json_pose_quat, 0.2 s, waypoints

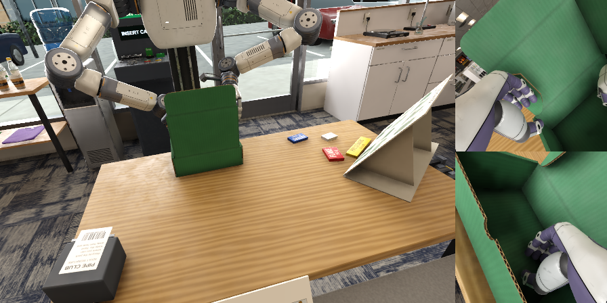R 353 -66 17, 1 1 -100, 85 53 1, 23, tips 12 27 123, 21 64 125, 4 67 125, -12 69 121, -27 71 109. L 394 75 155, 33 -11 -94, -89 29 -34, 29, tips 15 -25 124, 21 -68 125, 4 -69 125, -12 -70 122, -28 -71 109. Base. Camera 1178 -124 528, -83 20 -53, 28 96 -7
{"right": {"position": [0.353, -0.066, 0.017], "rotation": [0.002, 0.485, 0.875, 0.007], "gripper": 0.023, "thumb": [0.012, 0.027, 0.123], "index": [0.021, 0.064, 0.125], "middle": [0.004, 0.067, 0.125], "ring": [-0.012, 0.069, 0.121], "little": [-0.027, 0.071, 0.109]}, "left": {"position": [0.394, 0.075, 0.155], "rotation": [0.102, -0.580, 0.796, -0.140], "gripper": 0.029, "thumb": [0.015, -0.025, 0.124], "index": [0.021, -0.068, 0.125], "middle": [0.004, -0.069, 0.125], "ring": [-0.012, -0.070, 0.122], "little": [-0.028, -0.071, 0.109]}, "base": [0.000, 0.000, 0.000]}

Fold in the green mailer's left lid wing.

{"right": {"position": [0.356, -0.068, 0.005], "rotation": [0.007, 0.487, 0.873, 0.013], "gripper": 0.008, "thumb": [0.015, 0.031, 0.123], "ring": [-0.012, 0.070, 0.121]}, "left": {"position": [0.407, 0.056, 0.153], "rotation": [0.123, -0.617, 0.762, -0.151], "gripper": 0.030, "index": [0.022, -0.069, 0.125], "middle": [0.004, -0.068, 0.126]}}
